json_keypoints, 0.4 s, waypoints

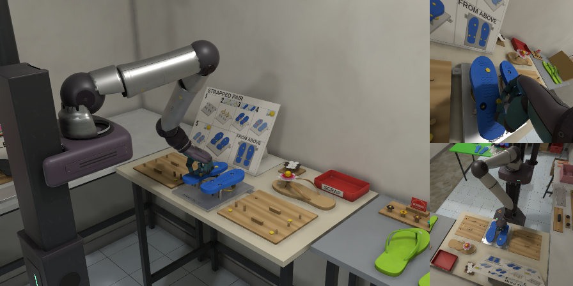R 496 36 54, 0 1 -100, 77 -64 0, 2, tips 18 32 106, 19 55 108, 7 44 65, -10 42 58, -22 41 53. Base. Camera -463 -1082 800, 63 68 -38, 73 -69 -3
{"arm": {"points": [495.6, 35.7, 174.2, 487.2, 43.4, 54.2, 504.4, 29.3, 54.2], "thumb": [18.0, 32.4, 106.2], "index": [18.6, 55.0, 108.3], "middle": [6.6, 44.3, 65.3], "ring": [-9.9, 41.6, 58.2], "little": [-21.9, 41.1, 52.5]}, "base": [0.0, 0.0, 0.000]}

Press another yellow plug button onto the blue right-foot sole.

{"arm": {"points": [493.7, 36.4, 172.5, 486.3, 43.3, 52.5, 501.7, 30.6, 52.5], "thumb": [17.4, 33.5, 105.2], "index": [19.5, 50.2, 105.8], "ring": [-10.0, 41.7, 58.1], "little": [-21.4, 40.7, 52.7]}, "base": [0.0, 0.1, 0.000]}
